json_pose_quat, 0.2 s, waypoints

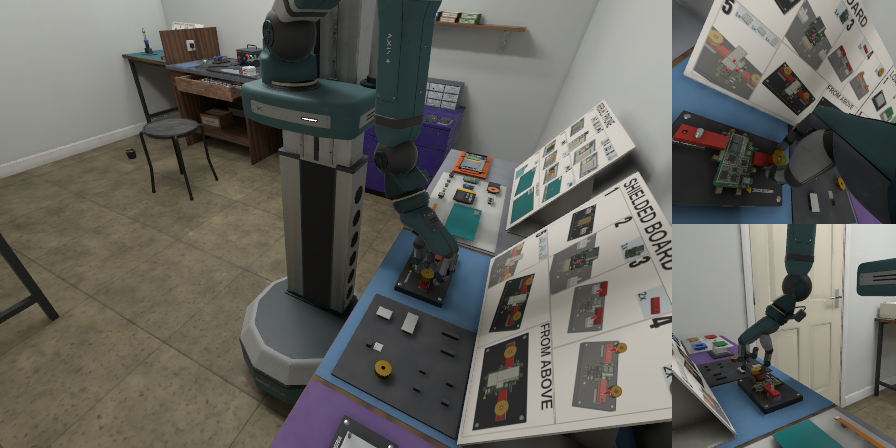R 249 430 47, 1 1 -100, 43 90 2, 17, tips 15 24 125, 16 67 125, 6 44 69. Base. Camera 742 462 483, -73 -35 -58, -46 89 4
{"arm": {"position": [0.249, 0.430, 0.047], "rotation": [0.004, 0.219, 0.976, 0.008], "gripper": 0.017, "thumb": [0.015, 0.024, 0.125], "index": [0.016, 0.067, 0.125], "middle": [0.006, 0.044, 0.069]}, "base": [0.000, 0.000, 0.000]}

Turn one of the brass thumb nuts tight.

{"arm": {"position": [0.250, 0.430, 0.047], "gripper": 0.011, "thumb": [0.000, 0.030, 0.125], "index": [0.030, 0.062, 0.125]}}
